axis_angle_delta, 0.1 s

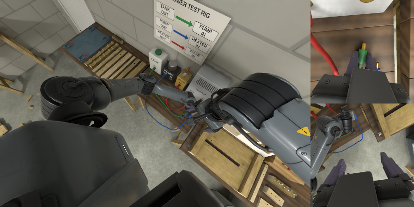R 392 11 421, 0 0 -100, 0 -100 0, 94. L 563 81 17, 35 2 -94, 5 -100 0, 23. Base. Camera 187 44 870, 16 27 -95, 85 -52 0

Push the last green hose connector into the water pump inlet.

left position: 0.0 0.0 0.0; rotation: -0.49 -0.75 0.45 0.1; gripper: 0.0
base: 0.0 0.0 0.0
